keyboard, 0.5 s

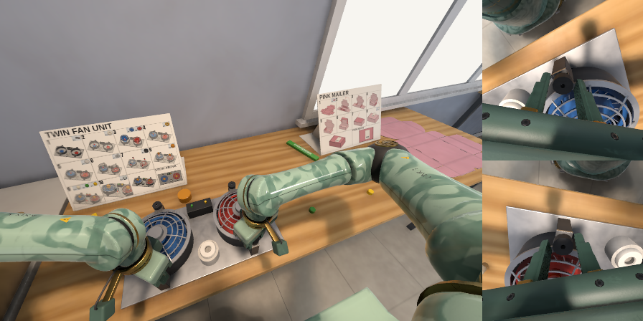R 37 490 209, 0 100 0, -74 0 -67, 35. L -208 490 122, 0 100 0, -94 0 35, 36. Base. Camera 1383, 0 67 74, 100 0 0

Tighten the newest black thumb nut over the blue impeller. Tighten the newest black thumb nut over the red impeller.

R> r1 s1 q43 x32 L> r1 q44 x33
